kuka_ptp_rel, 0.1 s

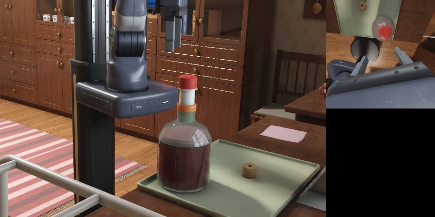R joints 21 24 75 0 81 -58, 479 -162 363, 1 0 -100, 60 -80 0, 80. Torso joints 516. Base. Camera 1253 -870 490, -72 64 -27, 65 76 3

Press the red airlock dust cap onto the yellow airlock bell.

PTP_REL {A1 0.15, A2 -0.34, A3 0.44, A4 0.00, A5 -0.10, A6 -0.15}
